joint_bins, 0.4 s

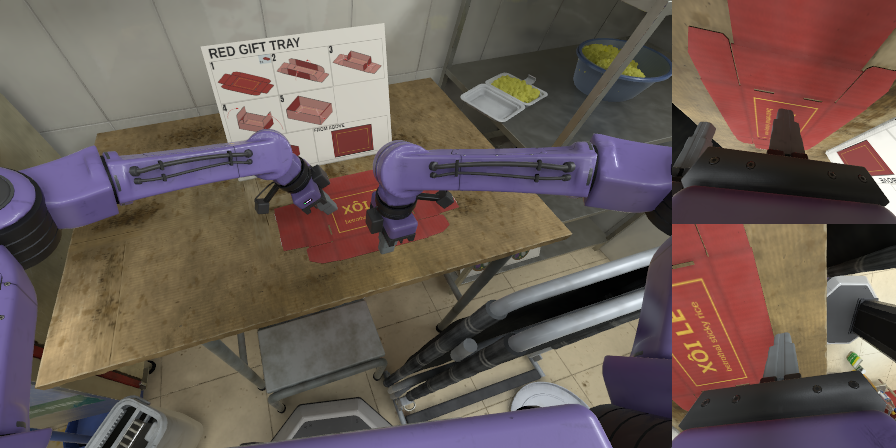R joints 106 44 66 113 -55 -90 -9, 443 -147 38, -5 -1 -100, -98 -19 5, 0. L joints 100 21 67 84 -51 -52 -14, 556 -40 41, 9 -49 -87, 98 18 0, 0. Torso joints 668. Base. Head -6 54. Camera 123 -8 574, 58 -6 -81, -11 -99 0

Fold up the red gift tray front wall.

123 129 124 130 117 136 129 0 124 125 125 128 123 135 127 0 128 128 128 128 128 128
